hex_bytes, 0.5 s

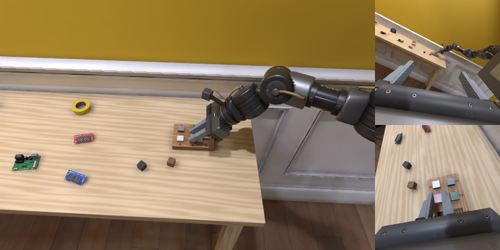R 23 626 489, -68 73 3, 5 0 100, 19. L -24 404 -343, 0 7 100, 98 -22 2, 110. Camera 672, 1 76 64, 100 -1 0

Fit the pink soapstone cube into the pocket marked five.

7A47FA865800800800FFF8008008017FF800800000
